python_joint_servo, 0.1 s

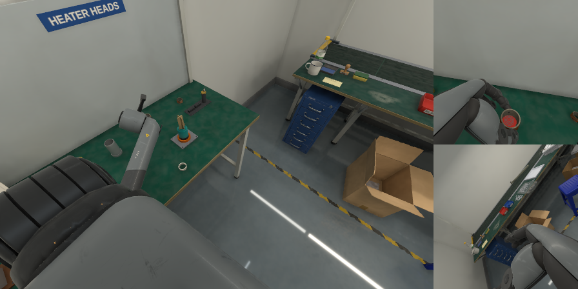R joints -21 44 36 129 -107 53 -93, 488 -316 438, 63 76 -20, 68 -65 -34, 96, tips 17 -13 122, 29 106 123, 6 107 125, -18 107 121. L joints -12 15 29 103 -10 -59 100, 414 648 152, 66 10 -75, 27 -96 10, 18, tips 17 -22 124, 25 -68 125, 6 -45 63, -14 -43 56. Torso joints 768. Base. Head 35 52. Camera 112 43 716, 51 35 -79, 57 -82 0
right.servo_j([-0.365, 0.771, 0.635, 2.246, -1.869, 0.927, -1.622])
right.gripper.move(0.096)
right.move_thumb(0.017, -0.013, 0.122)
right.move_index(0.029, 0.106, 0.123)
right.move_middle(0.006, 0.107, 0.125)
right.move_ring(-0.018, 0.107, 0.121)
left.servo_j([-0.202, 0.267, 0.507, 1.791, -0.173, -1.038, 1.752])
left.gripper.move(0.018)
left.move_thumb(0.017, -0.022, 0.124)
left.move_index(0.025, -0.068, 0.125)
left.move_middle(0.006, -0.045, 0.063)
left.move_ring(-0.014, -0.043, 0.056)
torso.move(0.768)
base.move(0.000, 0.000, 0.000)
head.move(0.603, 0.909)

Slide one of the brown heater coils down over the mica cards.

right.servo_j([-0.365, 0.770, 0.636, 2.245, -1.868, 0.926, -1.624])
left.servo_j([-0.219, 0.268, 0.495, 1.824, -0.144, -1.038, 1.720])
left.gripper.move(0.003)
left.move_thumb(0.022, -0.046, 0.117)
left.move_index(0.023, -0.045, 0.117)
